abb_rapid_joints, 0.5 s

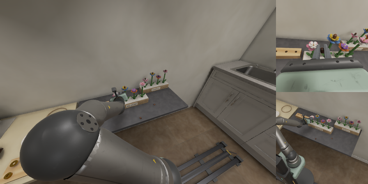R joints -78 33 -72 134 14 -29 7, 581 60 197, 92 -19 -33, -9 -95 28, 13. Torso joints 443. Base. Camera 12 120 666, 73 -27 -63, -35 -94 0
MoveAbsJ [-78.4,33.1,-72.3,134.1,13.7,-28.7,7.1], vmax, fine, tool0;
g_MoveTo 12.6;
Set_torso [443.2];
Set_base [0.0,0.0,0.0];

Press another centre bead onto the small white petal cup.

MoveAbsJ [-70.7,46.7,-61.4,129.2,31.0,-49.1,22.0], vmax, fine, tool0;
g_MoveTo 6.5;
Set_base [0.0,-0.1,0.0];
